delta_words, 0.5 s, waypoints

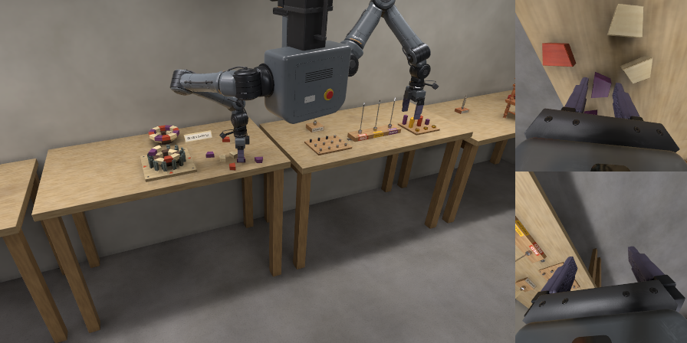R 733 674 1656, 0 100 0, 20 0 -98, 94. L -100 896 1639, 0 100 0, -1 0 100, 46. Base. Camera 1782, -1 51 86, 100 2 0

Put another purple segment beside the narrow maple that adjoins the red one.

L up 3 close 25 B500500500
